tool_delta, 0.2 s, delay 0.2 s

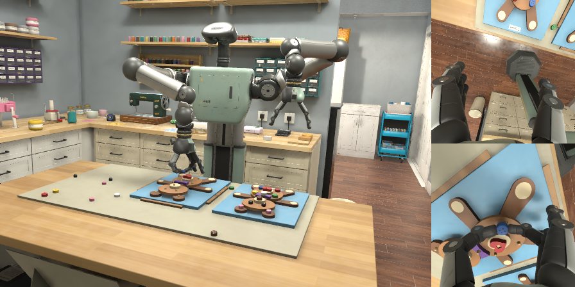R -114 405 1416, 0 100 0, 74 0 67, 15, tips 0 -19 128, 23 81 144, 0 14 130, -23 83 143. L 311 190 1459, 0 100 0, -98 0 21, 126, tips 0 76 145, 23 -74 147, 0 -74 147, -23 -74 147. Base. Camera 1324, 1 19 98, 100 -4 0

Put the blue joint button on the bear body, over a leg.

R497505507500500502485t500508496i500500500m500486493r500499501 L500500500 B500500500
